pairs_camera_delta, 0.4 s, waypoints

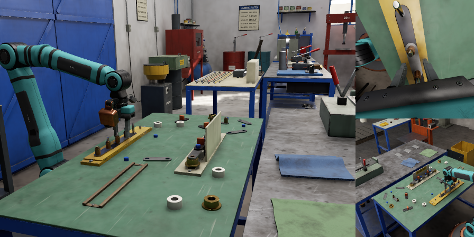R -234 65 1371, 2 97 24, 95 5 -30, 42. Base. Camera 429, -2 -97 -24

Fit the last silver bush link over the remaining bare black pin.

position x=+55 y=-62 z=+26 rotation rx=-0.3 ry=-11.0 rz=-2.6 grip=+14 | base forward=+0 left=+0 turn_left=+0.0
